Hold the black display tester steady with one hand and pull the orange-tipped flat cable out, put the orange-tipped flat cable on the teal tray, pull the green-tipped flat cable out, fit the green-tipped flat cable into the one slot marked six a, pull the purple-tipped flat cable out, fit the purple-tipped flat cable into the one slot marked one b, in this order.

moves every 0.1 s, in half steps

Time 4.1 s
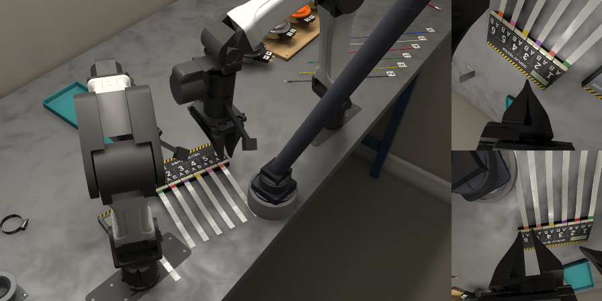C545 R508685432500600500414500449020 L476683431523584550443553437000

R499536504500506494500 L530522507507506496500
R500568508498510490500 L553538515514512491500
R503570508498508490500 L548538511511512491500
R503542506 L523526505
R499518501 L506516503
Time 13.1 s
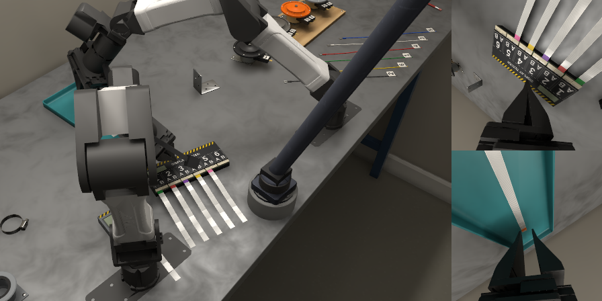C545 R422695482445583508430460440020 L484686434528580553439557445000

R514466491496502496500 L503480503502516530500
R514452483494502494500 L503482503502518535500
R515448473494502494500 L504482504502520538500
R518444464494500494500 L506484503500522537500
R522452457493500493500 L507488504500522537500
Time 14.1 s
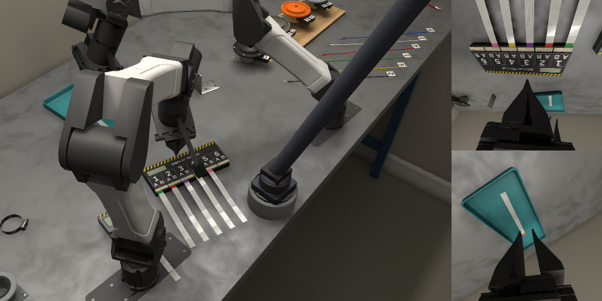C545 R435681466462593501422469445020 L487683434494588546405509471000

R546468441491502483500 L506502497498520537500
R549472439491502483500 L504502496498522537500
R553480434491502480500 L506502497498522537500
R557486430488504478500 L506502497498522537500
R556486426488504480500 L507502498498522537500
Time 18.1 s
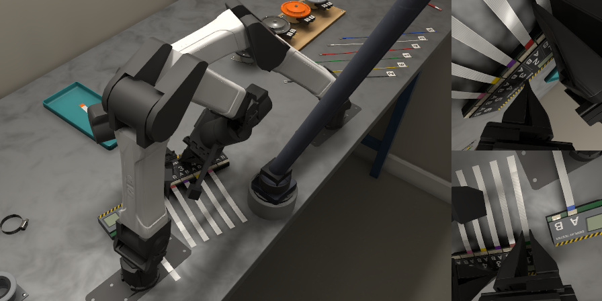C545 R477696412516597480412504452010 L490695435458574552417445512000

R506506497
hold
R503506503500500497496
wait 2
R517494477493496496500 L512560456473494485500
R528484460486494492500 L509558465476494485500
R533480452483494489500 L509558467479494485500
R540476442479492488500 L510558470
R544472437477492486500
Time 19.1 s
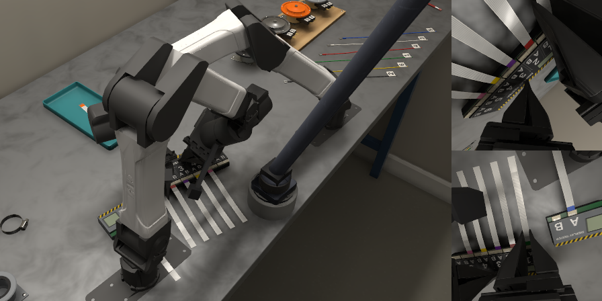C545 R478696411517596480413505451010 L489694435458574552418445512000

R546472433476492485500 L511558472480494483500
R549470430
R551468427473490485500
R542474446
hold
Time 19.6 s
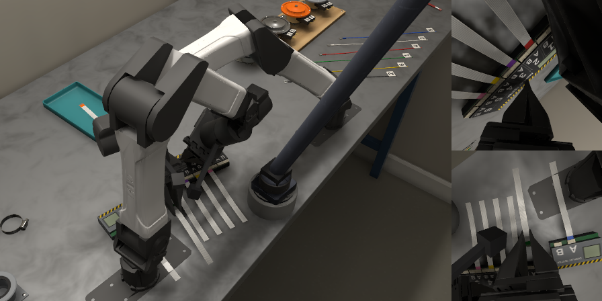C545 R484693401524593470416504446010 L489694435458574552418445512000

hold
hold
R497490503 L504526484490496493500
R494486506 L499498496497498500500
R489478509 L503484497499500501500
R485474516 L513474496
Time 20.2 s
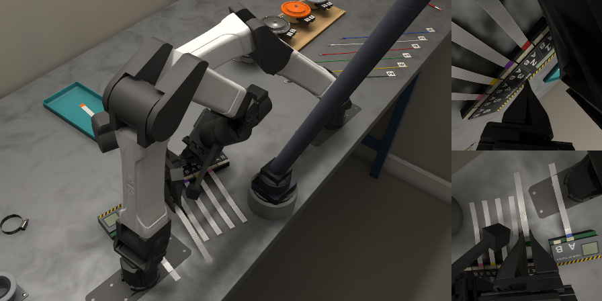C545 R483691402524592470415505447010 L488693434455573551420442513000

R478470529497502503500 L530466490497504489500
R472466543496504510500 L545462480490508482500
R468466558496504516500 L556462463484510476500
R468466573497502517500 L557462450478510473500
R474470578497502517500 L547464440476506471500
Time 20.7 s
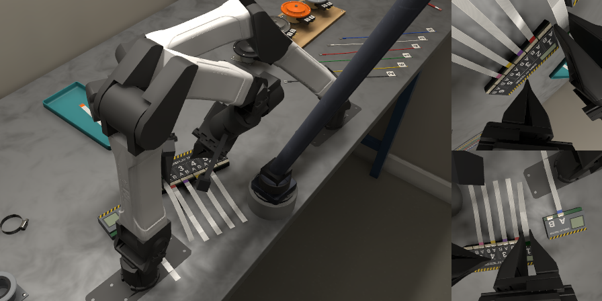C545 R477684413516593468414497449010 L498685428469583546414455523000

R483476584500502514500 L532464439474500469500
R494478592503504511500 L510468429474496466500
R501478602507504510500 L496472421474494466500
R513478605510506504500 L486474420477492464500
R521478599511506503500 L482480424480492463500
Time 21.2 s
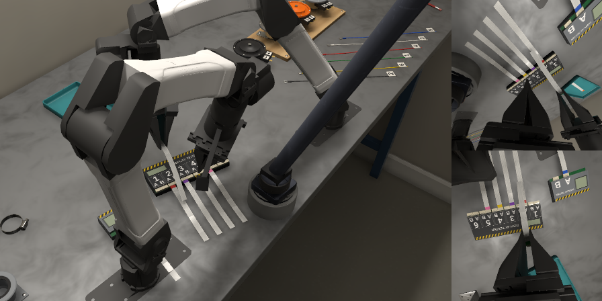C545 R475679435507595470413492452010 L502678412493596529405485527000

R539478589516506501500 L479486435484490462500
R553480580521504501500 L475492451488486463500
R557486559523500500500 L468496466491480466500
R557496539523498500500 L462500476491476469500
R561506515520498500500 L460502489493474470500
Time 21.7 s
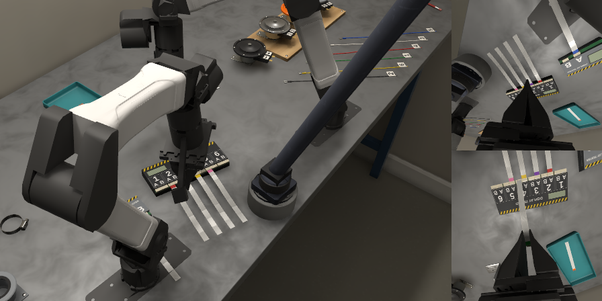C545 R484676451506598484412497453010 L496676403517596523402513515000

R568512496520500500500 L463504503493472470500
R561516481518500504500 L469508520494470472500
R546524475517500508500 L474512536494470472500
R529538478 L478516548494470469500
R518550479506502503500 L481516557494470469500
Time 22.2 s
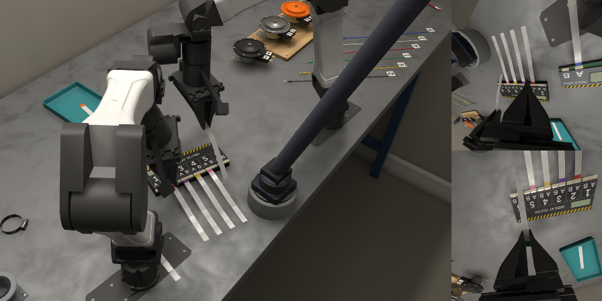C545 R498681448503600499412502452010 L488678408535590525409539489000

R521546467499502499500 L480518564493472468500
R532534447491500494500 L478520568492474465500
R544526426484500490500 L477522578492476465500
R550522415479500488500 L478522585494478466500
R544530426477500486500 L485520578494480469500
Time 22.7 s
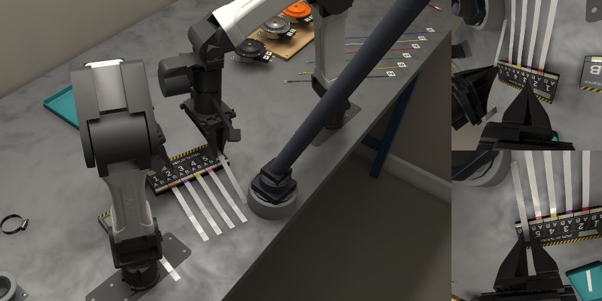C545 R505690435508599491412503453010 L483683425554579529426561470000

R536536446480500486500 L491520567493482473500
R521532470486500489500 L496514544496488482500
R510520487490500493500 L499508524497494489500
R504510493 L499502510
hold
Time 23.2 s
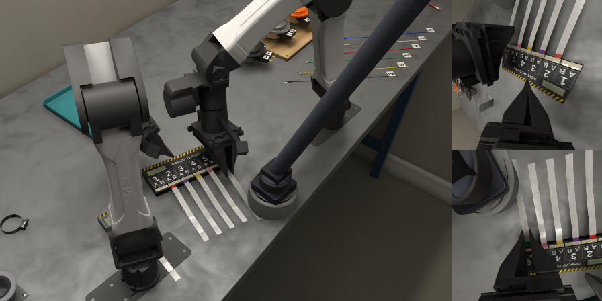C545 R510695428515597480412503452010 L482686434561572532438569463000

hold
hold
R500510506501500499500 L530512495
R500516511503500497500 L555524489500500497500
R500516511 L549528487
L521520493
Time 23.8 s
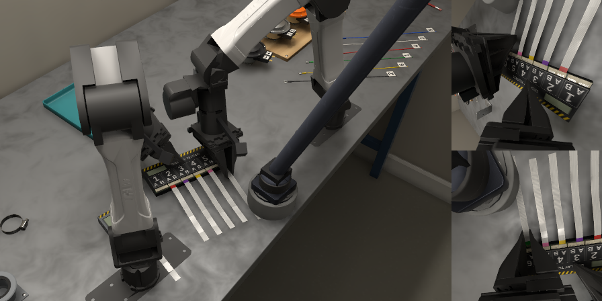C545 R510697429516597481412505452010 L489690433562571532439570463000

R500506503501500499500 L504516499
L500518497500500503500
L491528486493500510500
R497502503 L481542476486498520500
L473558465481498526500
L463572455475498534500
L453588443471498541500
L444600434467498548500
L444602431465500550500
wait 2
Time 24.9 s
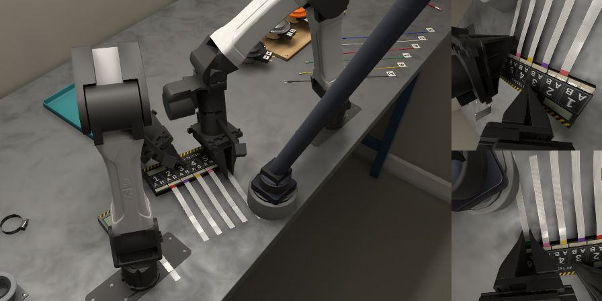C545 R510697429516597481412505452010 L489692432561572531438569462000

R496500501500500500500
R492498503
R489500506501500501500
R487502510503502503500
R483506520509502506500
R478508529513504510500
R476508530
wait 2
R495502514507502504500
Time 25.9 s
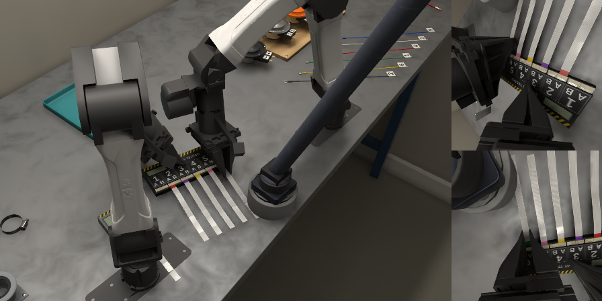C545 R509697430515597481412505453010 L489692432561572531438569462000

R509498503501500499500
R503500503
R492502511504500504500
R482506521510502507500
R478510531514504508500
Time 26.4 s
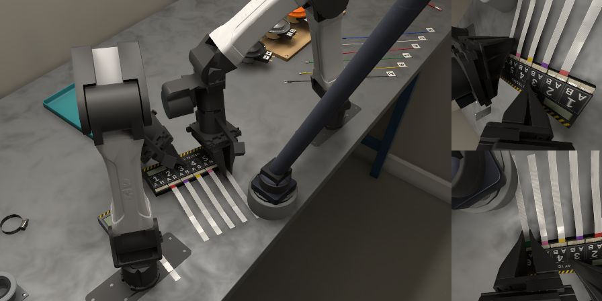C545 R509697430516597481412505453010 L489692432562572531438569462000

R478510531
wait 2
R492506511506502506500
R501502499500500503500
R504502493499500501500
R504502493499500501500
hold
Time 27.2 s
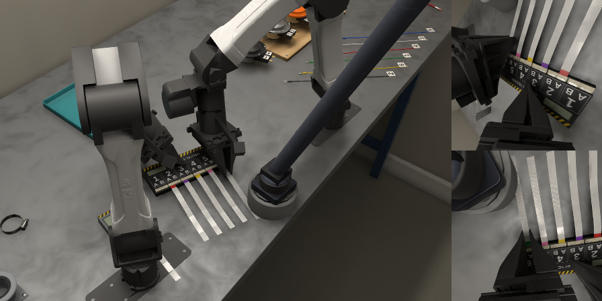C545 R509696429516597479412504453010 L489692432561572531438569462000

hold
hold
R497500503501500499500
R496502507
R493502507501500501500
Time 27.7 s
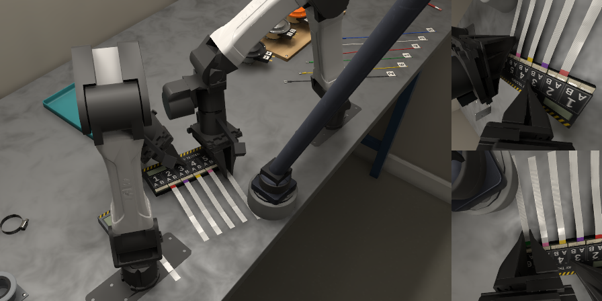C545 R510697429516597480412505453010 L489692432561572531438569462000

R487504510504500504500
R482506519509502506500
R476508527513504510500
R478508529
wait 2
R493502510504502504500
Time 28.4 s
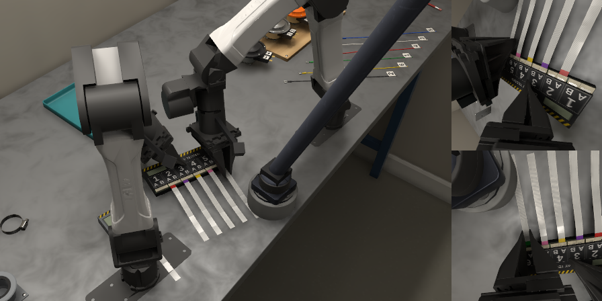C545 R509697430515597481412504453010 L489692432561572531438569462000

R506500497500500500500
R503500500
R490502510504500504500
R482506521509502508500
R478510529513504510500
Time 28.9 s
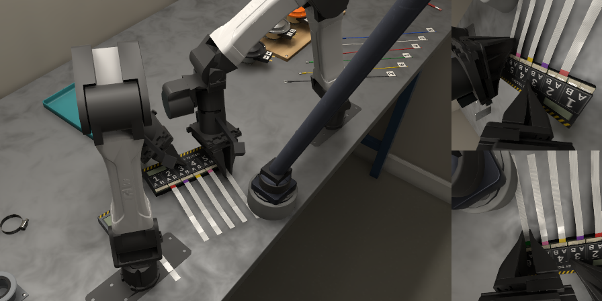C545 R509697430515597481412504453010 L489692432561572531438569462000

R478510529513504510500
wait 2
R494506511507500504500
R507502498503498500500
R510500493500498500500
R506500494500498500500
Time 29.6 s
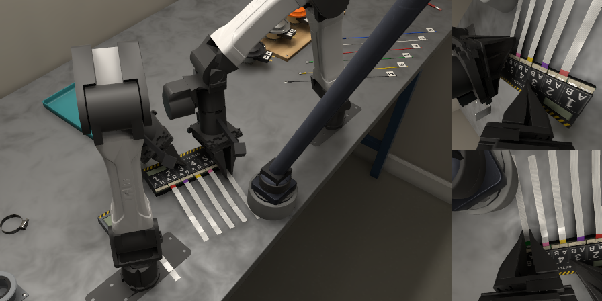C545 R510697429516597480412505452010 L489692432561572531438569462000

R504500496
hold
R501500499500500500500
hold
R501500499
R497500503
R494502506
R489502509501500501500
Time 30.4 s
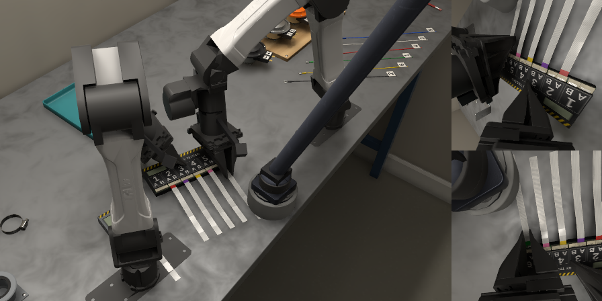C545 R510697429516597480412505452010 L489692432561572531438569462000

R486504511504502504500
R482506519507502507500
R478508529511504508500
R478508529511504508500
R479508527
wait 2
R482502521510502507500
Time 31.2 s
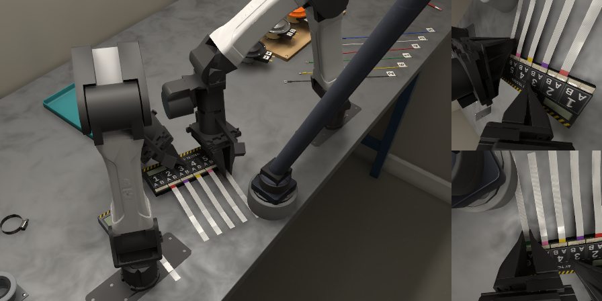C545 R509697430515597481412504452010 L489692432561572531438569462000

R486498517509502506500
R486498517
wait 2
R476502527513502510500 L444608412455502551500
R469504537517504511500 L446614389447504552500
R464506549521506515500 L446618372440506553500
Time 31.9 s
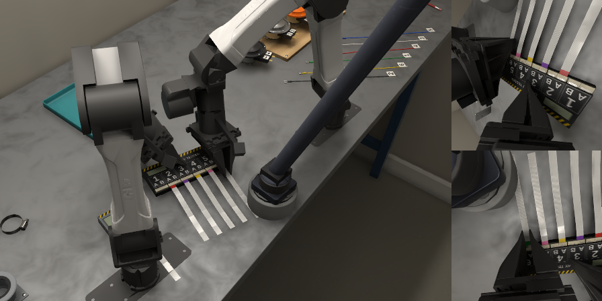C545 R509697430515597481412504452010 L489692431562573530438569462000

R455508560526508517500 L447620351431508556500
R447512574530508521500 L447624328422512558500
R439514588536510524500 L447626308413514558500
R433514597540512525500 L444626306413516558500
R428516606543512528500
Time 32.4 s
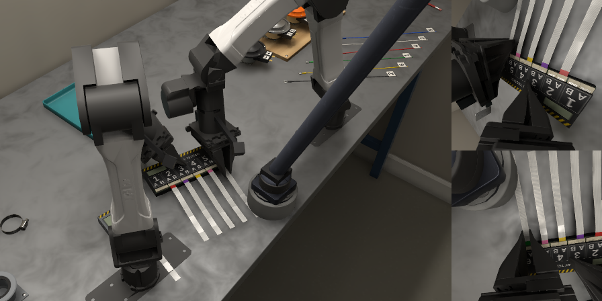C545 R508697431514597482412504453010 L490693431562573529438568461000

R428516606543512528500
R435516596 L444622308416514558500
R501500499500500500500 L501500499500500500500
hold
hold
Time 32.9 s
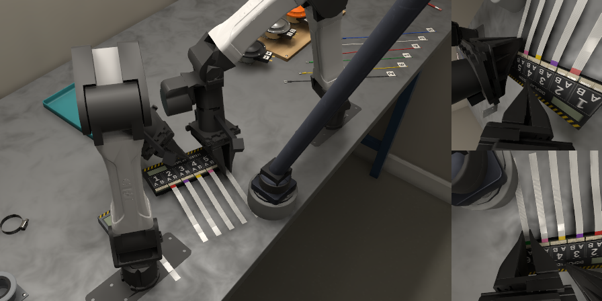C545 R509696430516596479412504453010 L491689435566567535442574466000

L493534468
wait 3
L484536473485502516500
R492504506 L474554464479502524500
R497502500501500501500 L468566455475500529500
R501500496499500499500 L464574451472500534500
R503498494497500497500 L463576450
R506498491496500499500
hold
R504498493
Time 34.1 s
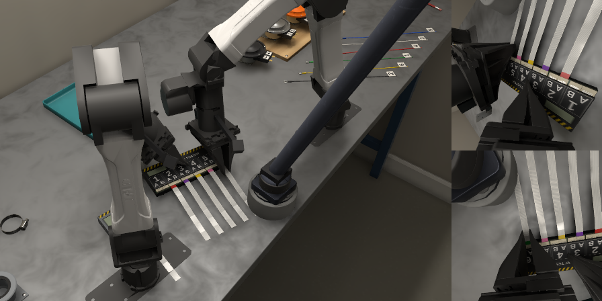C545 R508697431515597481412505453010 L490692432563571531439570463000

R499502501500502500500
R490504507504502504500
R492504509
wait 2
R492504506504502504510 L470560459476500527500
R493504507504500504504 L480544469482500519500
R492504509 L487528479487500513500
L497514486492502506500
L497512486493502504500
L496514484492502506500
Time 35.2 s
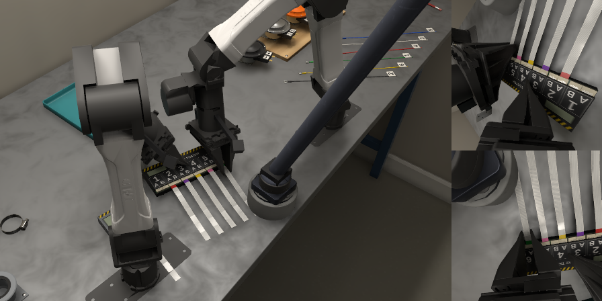C545 R509697431515597481412505453014 L491691433563570532440571464000

hold
hold
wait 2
R492492506 L497502486
R492480506 L496490484492500506500
R489468509497498509500 L494478480493494513500
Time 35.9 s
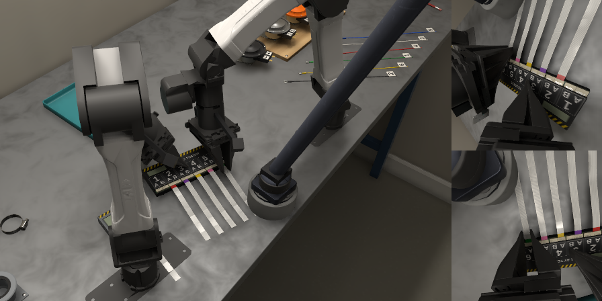C545 R508695431515597482412505452014 L490690431563572530439569460000

R489464509492494514494 L493468479496488521520
R485460510483490520500 L490466479498482528500
R482460513476488522497 L491472477499478533500
R476464516471484522500 L494482475500480534500
R471470519469482523500 L498490473500482534500
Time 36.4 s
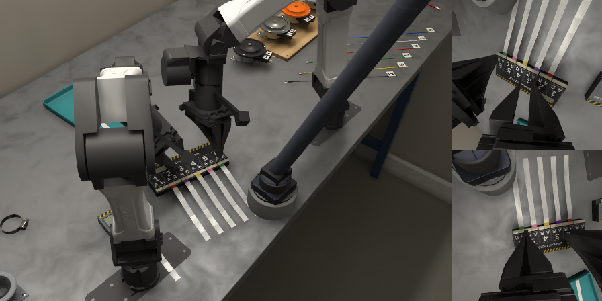C545 R504687434504595468417485446000 L489683426541584535432553450020

R466476517471480524500 L500496477499486530500
R465480519472480526500 L501502476498488528500
R462482519473480527500 L503508475496492527500
R459486519473480527500 L504512473495494526500
R455492518475480529500 L504514476493498524500
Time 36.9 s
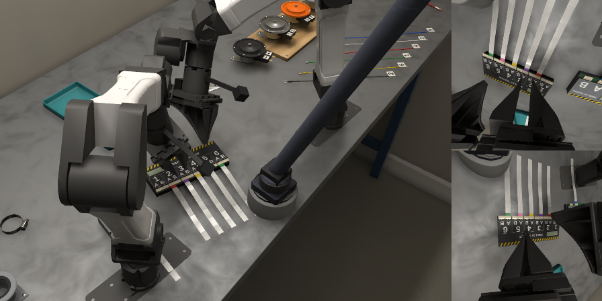C545 R495682439492583445434454440000 L490683421515592535425534443020

R454496516475478529500 L504514476495500523500
R453498513476478530500 L504514479496500521500
R452500512476478530500 L505512486497502520500
R455504509478476529500 L506512491499502521500
R456508505479476530500 L507514496500504520500
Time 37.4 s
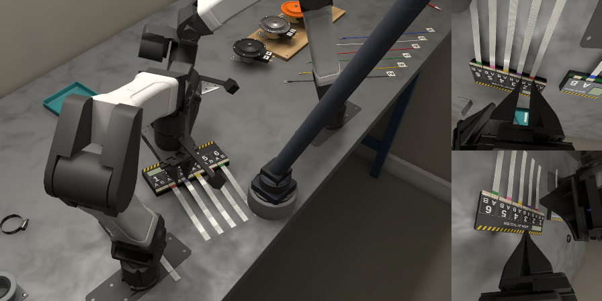C545 R485682441486569429459431441000 L491686417499595533420519443020

R458514495482474530500 L509514503499504518500
R462518488483474528500 L510514507500504517500
R464520485488476524500 L510514513500504514500
R474522481490478519500 L509512514502504513500
R484516482495484514500 L507506513500502508500
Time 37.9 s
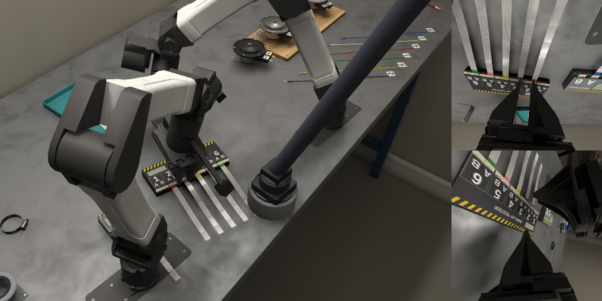C545 R478686438489558419484419444000 L493690419488594532417508445020

R491510486496490510500 L506504508
R497504492 L503500506501500501500
R497502494499498501500
hold
R499502499
R500504497 L503500506
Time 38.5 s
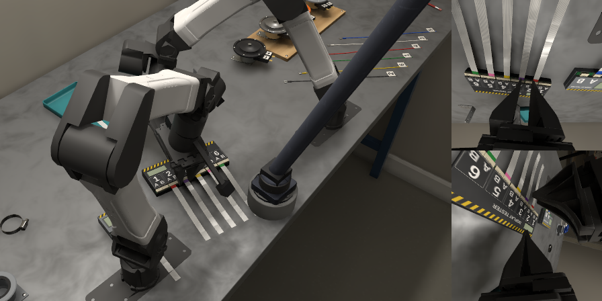C545 R477687437490557419488418444000 L493690419488594532416507446020

R504516487499496496500 L507508510504498499500
R507530482497494492500 L511516511506496497500
R505532483 L509524508506496497500
R503524489497498497500 L504526501
R499516496 L500522500
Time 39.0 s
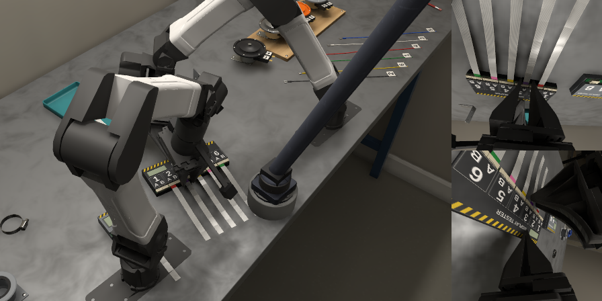C545 R478692434494557418487418444000 L495694421489593534417510445020

R501520501500500500500 L500514500
R509540508511498497500 L500508500
R513566518524498495500
R517596537537498494500
R523622548547498492500
R526626548548496491500
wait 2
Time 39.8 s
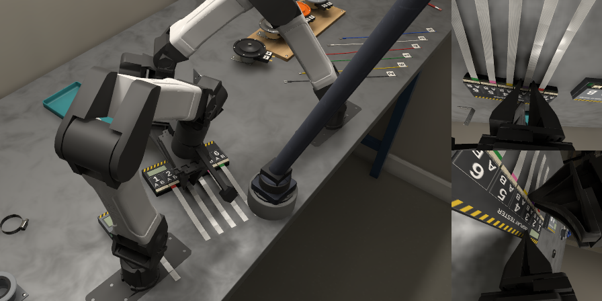C545 R478693435493558419488419443000 L495695421489593534417510445020

L500504500499500501492
hold
L500502500500500500494
hold
hold
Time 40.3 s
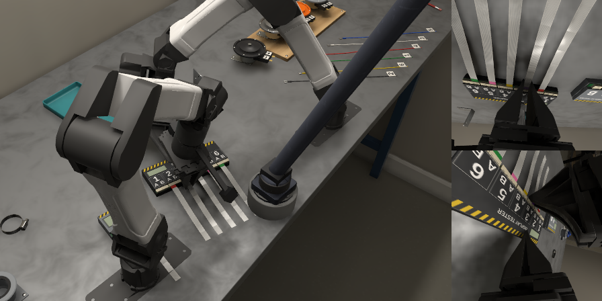C545 R478693435493558419488419443000 L495696421489593534417510445011

hold
L507504479491502497496
L511508460482506493500
L511510449476508493500
L513510440473508493500
L512512436470508493500
L513512432469508492500
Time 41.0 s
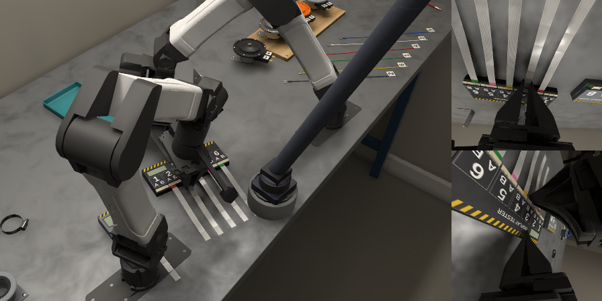C545 R478693435493558419488419443000 L496696420491594533417511445011

L512512428467508493500
L504510445475506497500
hold
hold
hold
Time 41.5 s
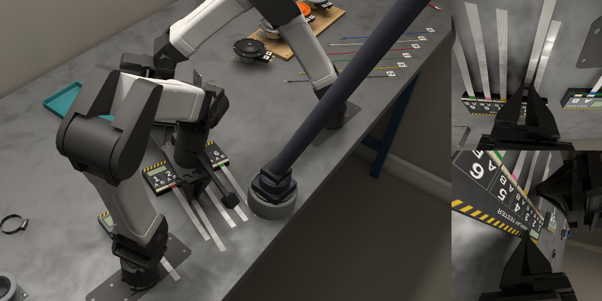C545 R478693435493558419488419443000 L498697411495598519415506447011

L498470490500500500500
L498436490501500501500
L499402496506498500500
L492394500507498501500
L467422496511496503500
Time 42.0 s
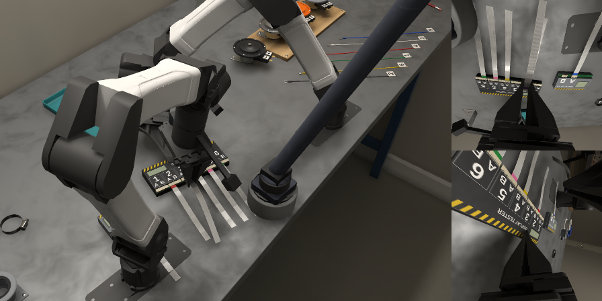C545 R478693435493558419488419443000 L497682410494597522416507447011

L448466494513496504500
L445528502513496504500
L458574512511496506500
L473590516509498506500
L480578517507498504500
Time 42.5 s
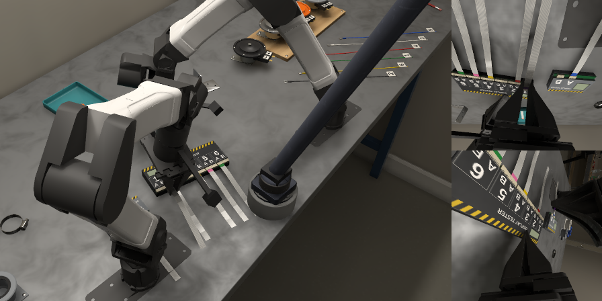C545 R478693435493558419488419443000 L487690411489595531417508445011

L489552514
L494532509
L497516503501500501500
hold
L496504499
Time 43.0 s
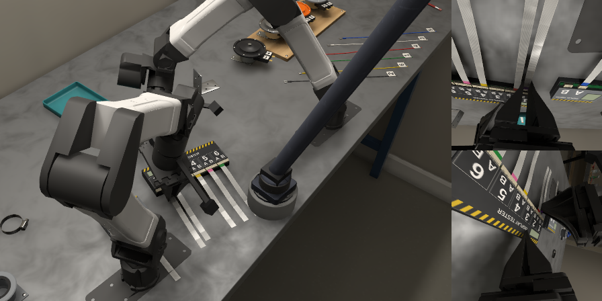C545 R478693435493558419488419443000 L486696413489594533417509445011

hold
L497500500500500500500
L499498504
L499496510501500499500
L497494514503500500500
L495494520507498501500
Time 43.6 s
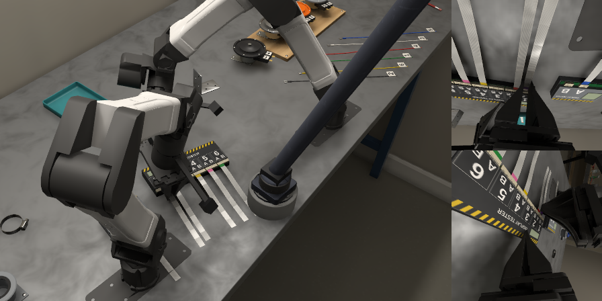C545 R478693435493558419488419443000 L485696414489594533417509444011

L493488533513496504500
L491484547520494505500
L492482548521494504500
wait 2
R544644549554492485500 L488472569533490507500
R563662547559488479500 L480462592541488509500
R574672547563486475500 L474454609550484512500
R583680547566484472500 L470444625560480513500
